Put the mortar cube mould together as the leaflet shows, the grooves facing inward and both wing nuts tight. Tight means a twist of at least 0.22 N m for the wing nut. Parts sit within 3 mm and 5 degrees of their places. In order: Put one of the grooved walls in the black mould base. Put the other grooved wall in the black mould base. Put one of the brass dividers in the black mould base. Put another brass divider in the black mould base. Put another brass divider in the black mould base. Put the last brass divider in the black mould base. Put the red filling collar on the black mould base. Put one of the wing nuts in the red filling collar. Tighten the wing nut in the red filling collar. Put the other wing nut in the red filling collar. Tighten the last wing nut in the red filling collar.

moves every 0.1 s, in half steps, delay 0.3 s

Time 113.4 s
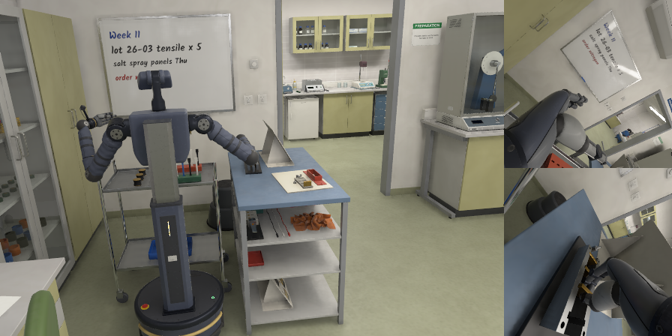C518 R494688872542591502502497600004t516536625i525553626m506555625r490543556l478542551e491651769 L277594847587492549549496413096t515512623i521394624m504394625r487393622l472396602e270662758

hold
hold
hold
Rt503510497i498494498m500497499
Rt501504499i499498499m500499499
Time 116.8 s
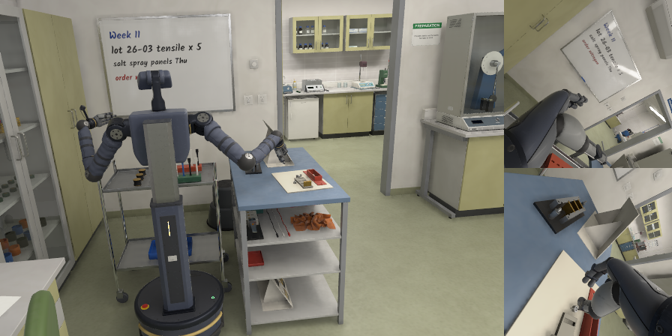C518 R545671804536593506487499599028t516525624i524568625m507567625r490540566l479539560e485643718 L277594847587492549549496413096t515512623i521394624m504394625r487393622l472396602e270662758

R567518411497496500500
R563522418497494500500
R555532428499496501500
R544540442499498501500
R526538466497498500500
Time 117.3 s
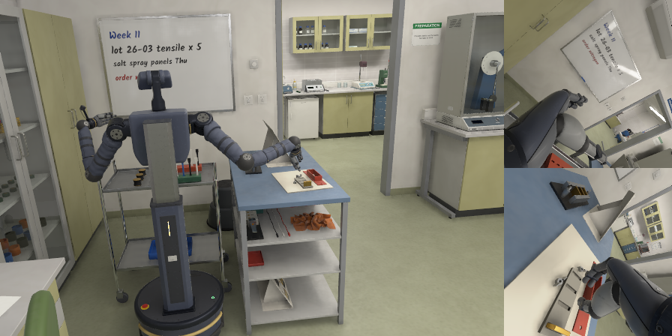C518 R564675778534594507482499598028t516525624i524568625m507567625r490540566l479539560e487640718 L277594847587492549549496413096t515512623i521394624m504394625r487393622l472396602e270662758

R511532486
R503518497
hold
hold
hold
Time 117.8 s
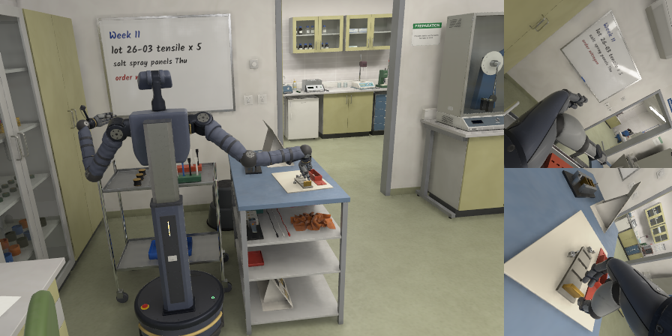C518 R573685768533594507480500598028t516525624i524568625m507567625r490540566l479539560e490639721 L277594847587492549549496413096t515512623i521394624m504394625r487393622l472396602e270662758

R500508500t499503501i500495500m500496501
R500514500
R500520500t500504500i500494500m500495500
R500522500t500506500i500494500m500494500
R500520500i500494500m500494500
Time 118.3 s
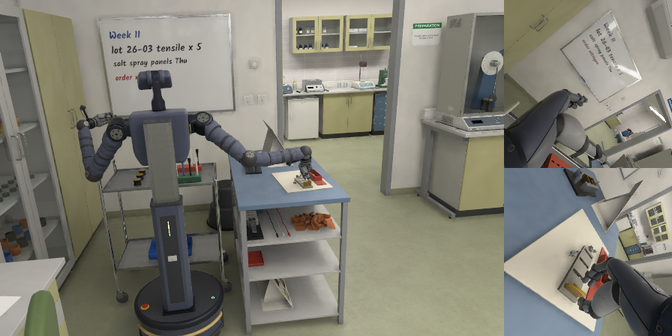C518 R573686768533594507480500598025t515526624i524566626m507566626r490540566l479539560e489639722 L277594847587492549549496413096t515512623i521394624m504394625r487393622l472396602e270662758

R500514500t500504500i500494500m500494500
R500508500t500505500i500494500m500494500
R500502500t500505500i500494500m500494500
Rt500505500i500494500m500494500
R500500500500502500500t500503499i499497499m499498499
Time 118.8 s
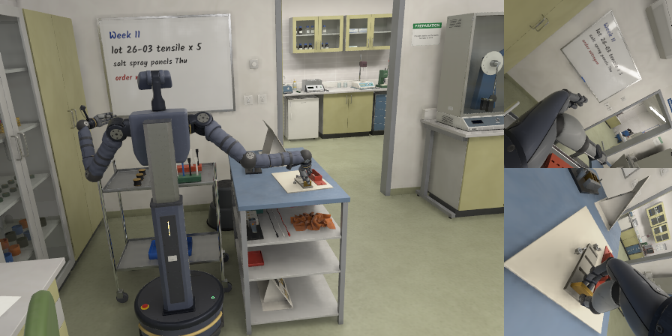C518 R573691768533594507480500598010t515533625i524557626m507557626r490540566l479539560e489641723 L277594847587492549549496413096t515512623i521394624m504394625r487393622l472396602e270662758

R501500499t501508497i499496498m499497497r500501499l500501499
Rt501512495i498494496m499495496r500500497l501500497
Rt501513495i499496497
Rt501512496i499495497m500496498r500500497l501501497
R500496500r500500497l501500497
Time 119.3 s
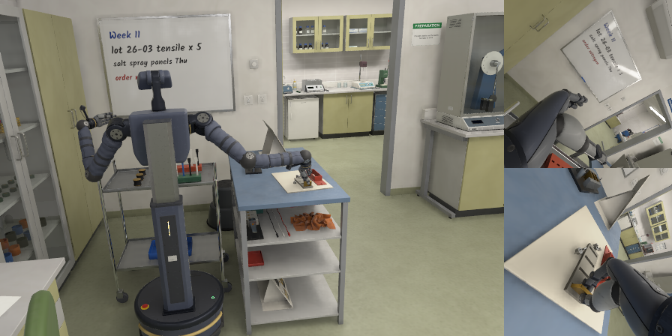C518 R573691768533594506481500598005t515534625i524553626m506554625r490540565l479539559e489641723 L277594847587492549549496413096t515512623i521394624m504394625r487393622l472396602e270662758

R500490500t501510497
R500476500r499500497l500500498
R499460501
R496440501r500501497l500500498
R491426508
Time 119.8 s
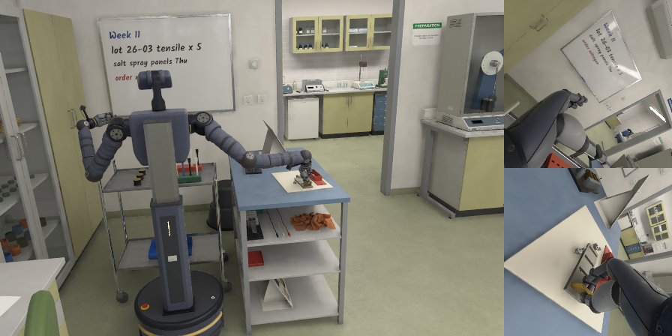C518 R573690768533594506481500598004t515535624i524555626m506554625r491540561l480539555e489640722 L277594847587492549549496413096t515512623i521394624m504394625r487393622l472396602e270662758

R473432532r500501498l500501498e493498487
R452446556500502500500e482522496
R437462573500504500500
R430474583500504500500i498494497r500501499l500501499
R426482587500504500500
